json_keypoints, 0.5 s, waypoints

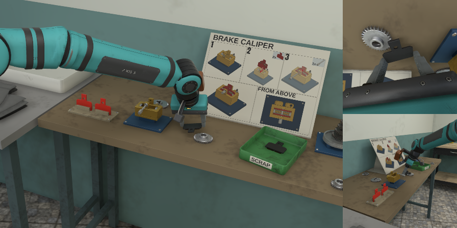R 493 -591 39, 42 -17 -89, 13 98 -13, 61. Camera -722 -552 699, 89 2 -46, 5 -100 5
{"arm": {"points": [442.4, -570.4, 146.1, 487.4, -630.6, 44.1, 497.6, -550.8, 33.7]}}

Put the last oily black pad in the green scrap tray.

{"arm": {"points": [412.8, -641.0, 198.6, 453.6, -695.3, 93.5, 471.1, -626.3, 88.9]}}
